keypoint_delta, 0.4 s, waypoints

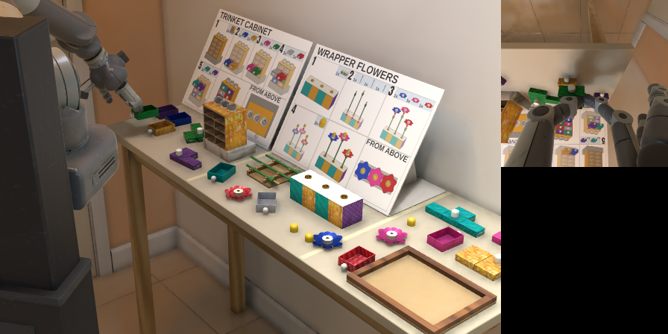R -328 804 1985, 42 85 31, -56 -2 83, 0, tips 0 -12 175, 30 113 166, 0 6 177, -30 113 166. Base. Camera 1680, -1 45 89, 100 2 0

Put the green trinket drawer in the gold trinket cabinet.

R563498413494501510491501508t500516492i500486508m500474486r500486508 B500500500
